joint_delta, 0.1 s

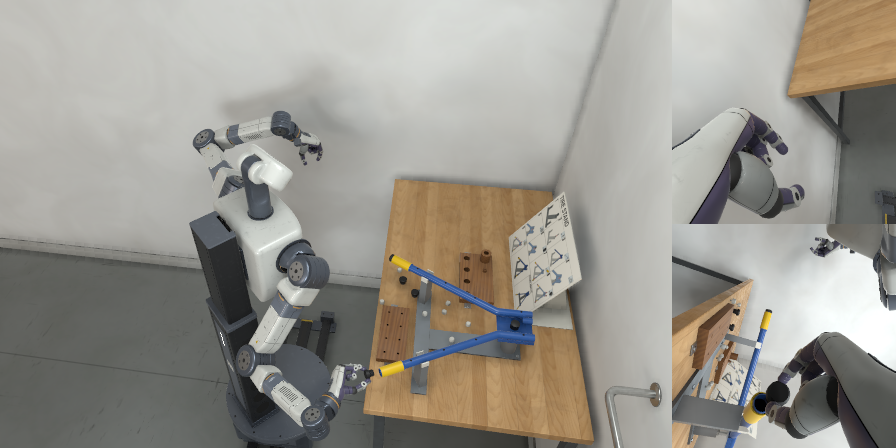R joints -40 -2 96 108 132 -107 -145, 78 -486 949, 94 -23 -25, 29 93 22, 13, tips 16 26 124, 16 65 125, 6 45 63, -10 43 56, -22 42 51. L joints 57 82 -32 130 80 -82 37, 440 321 1083, 0 0 -100, -99 15 0, 24, tips 15 -19 124, 15 -74 125, 6 -43 74, -10 -40 66, -21 -39 60. Torso joints 675. Base. Camera -468 -1176 2425, 40 59 -70, 81 -58 -3

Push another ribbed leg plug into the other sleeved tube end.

R509506489493485503496487t501513497i501489497m500499500r500499500l500500500 L499502500501501502500501t500500500i499500501m500500499r500500500l500500500 B500500500
